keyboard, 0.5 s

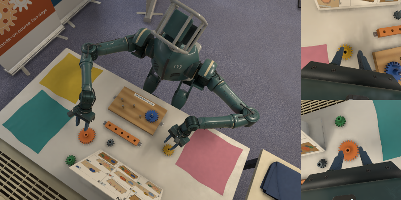R -323 1052 326, -27 84 -47, -86 1 51, 47. L 167 1069 234, -44 84 -32, -60 0 80, 42. Base. Camera 1955, 5 90 43, 100 -6 0

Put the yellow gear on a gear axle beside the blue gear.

L> d7 f19 s10
